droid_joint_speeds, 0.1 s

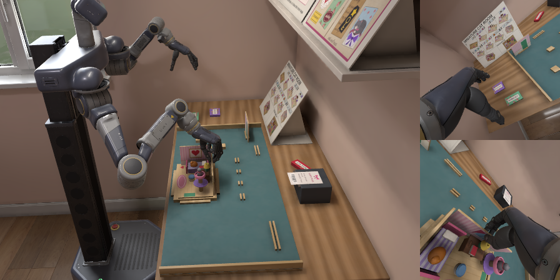R joints 51 57 -84 115 22 -92 47, 484 -201 914, 4 -21 -98, 100 -2 4, 0, tips 15 38 124, 24 53 126, 6 54 125, -10 43 56, -22 42 51. L joints 91 77 -49 119 83 -98 19, 367 368 1090, 0 0 -100, -100 0 0, 96, tips 15 12 123, 21 -106 124, 4 -106 125, -13 -107 122, -28 -104 102. Torso joints 560. Base. Camera 479 -1437 1697, 0 87 -49, 100 -2 -4

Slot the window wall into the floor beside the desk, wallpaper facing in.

[0.00, 0.00, 0.00, 0.00, 0.00, 0.00, 0.00, 1.00, -0.010, -0.105, 0.035, 0.015, 0.070, 0.025, 0.000, 0.045, 0.015, 0.000, 0.000, 0.000, 0.000, 0.000, 0.000, 0.00, 0.00, 0.00, 0.00, 0.00, 0.00, 0.00, 0.00, 0.000, 0.000, 0.000, 0.000, 0.000, 0.000, 0.000, 0.000, 0.000, 0.000, 0.000, 0.000, 0.000, 0.000, 0.000, 0.000, 0.000, 0.000, 0.00]
